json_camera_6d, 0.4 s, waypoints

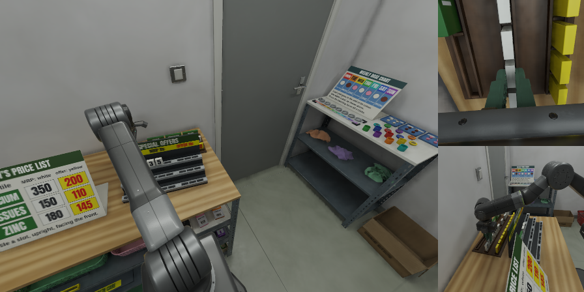R -475 7 1002, 0 75 66, 29 63 -72, 11. Base. Camera 734, 0 -75 -66
{"arm": {"position": [-0.475, 0.007, 1.002], "rotation": [0.956, -0.193, 0.220, 0.293, 0.631, -0.718], "gripper": 0.011}, "base": [0.000, 0.000, 0.000]}

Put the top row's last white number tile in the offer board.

{"arm": {"position": [-0.453, -0.082, 0.906], "rotation": [0.956, -0.193, 0.221, 0.293, 0.632, -0.717], "gripper": 0.000}, "base": [0.000, 0.000, 0.000]}
